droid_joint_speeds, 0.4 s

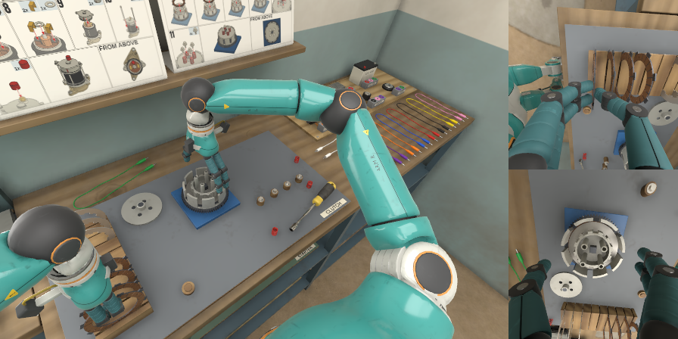R joints 140 52 -96 80 -66 87 43, 578 -103 141, 1 -1 -100, -98 -19 -1, 126, tips 0 -72 145, 12 71 146, -12 71 147. L joints 148 86 -96 128 -63 86 70, 389 204 150, 0 0 -100, 100 1 0, 0, tips 0 9 145, 12 -7 147, -12 -7 146. Torso joints 345. Base. Camera 130 133 692, 50 -47 -73, -60 -79 9

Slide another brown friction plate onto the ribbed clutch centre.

[0.00, 0.00, 0.00, 0.00, 0.00, 0.00, 0.00, 0.00, 0.000, 0.000, 0.000, 0.000, 0.000, 0.000, 0.000, 0.000, 0.000, 0.06, 0.00, 0.07, -0.07, 0.10, 0.11, -0.02, 1.00, 0.000, 0.000, 0.000, 0.000, 0.000, 0.000, 0.000, 0.000, 0.000, 0.000, 0.000, 0.000, 0.000]
